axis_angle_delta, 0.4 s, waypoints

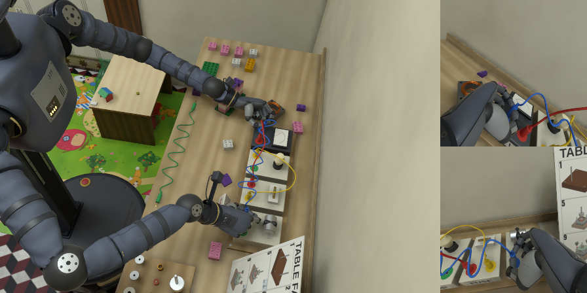R 682 -141 75, 26 62 -74, 90 -43 -4, 2, tips 18 34 106, 20 57 108, 7 45 62, -10 43 55, -22 42 50. L 711 184 77, 56 -71 -43, -78 -62 2, 1, tips 19 -35 106, 19 -57 107, 7 -45 62, -10 -44 56, -22 -42 51. Base. Camera 644 -663 1104, -6 58 -81, 99 15 4

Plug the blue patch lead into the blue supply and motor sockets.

right position: -0.1 -0.1 -0.7; rotation: 0.18 0.96 -0.23 0.1; gripper: 0.0; thumb: 0.2 1.4 -0.8; index: 0.1 -1.3 -0.8; middle: 0.0 0.0 0.0; ring: 0.0 0.1 -0.1; little: 0.0 -0.1 0.1
left position: -0.1 0.0 -0.3; gripper: 0.0; thumb: 0.0 -1.0 -0.5; index: 0.2 1.0 -0.7; middle: 0.0 0.0 0.0; ring: 0.0 0.0 0.0; little: 0.0 0.0 0.0
base: 0.0 0.0 0.0
